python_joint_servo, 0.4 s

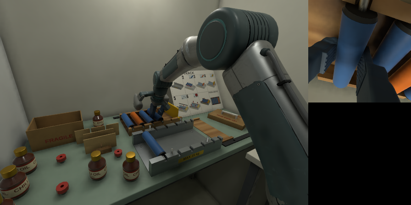R joints 10 36 81 5 41 -12, 738 -117 31, 38 -1 -93, 3 100 -1, 33. Torso joints 22. Base. Camera 117 223 377, 82 -46 -34, -48 -88 3
arm.servo_j([0.182, 0.634, 1.416, 0.082, 0.708, -0.210])
arm.gripper.move(0.033)
torso.move(0.022)
base.move(0.000, 0.000, 0.000)

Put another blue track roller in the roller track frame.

arm.servo_j([0.171, 0.484, 1.523, 0.072, 0.750, -0.189])
arm.gripper.move(0.023)
